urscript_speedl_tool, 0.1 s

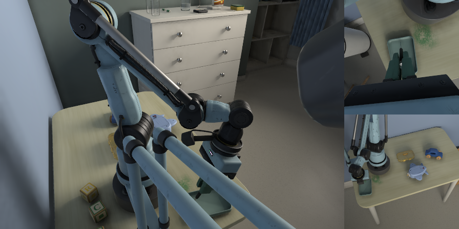R 77 446 358, -28 96 -7, -26 0 96, 9. Camera 526, -1 54 84, 100 1 0

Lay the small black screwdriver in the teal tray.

speedl(in_tool([-0.074, -0.002, 0.037, 0.01, -0.30, 0.00]), a=5)
rq_move(236)
